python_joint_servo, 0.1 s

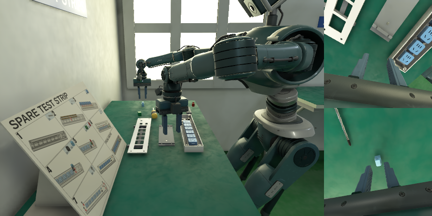R joints 84 42 -99 42 -82 78 -98, 584 -445 65, -1 1 -100, 99 12 0, 28. L joints 93 41 -106 110 -92 76 0, 420 151 87, 0 0 -100, -93 -36 1, 43. Torso joints 385. Base. Camera 453 887 402, 0 -96 -30, -100 0 0
right.servo_j([1.473, 0.735, -1.736, 0.727, -1.438, 1.368, -1.708])
right.gripper.move(0.028)
left.servo_j([1.620, 0.710, -1.843, 1.913, -1.610, 1.330, -0.006])
left.gripper.move(0.043)
torso.move(0.385)
base.move(0.000, 0.000, 0.000)

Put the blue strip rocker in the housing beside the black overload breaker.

right.servo_j([1.470, 0.735, -1.737, 0.729, -1.440, 1.363, -1.705])
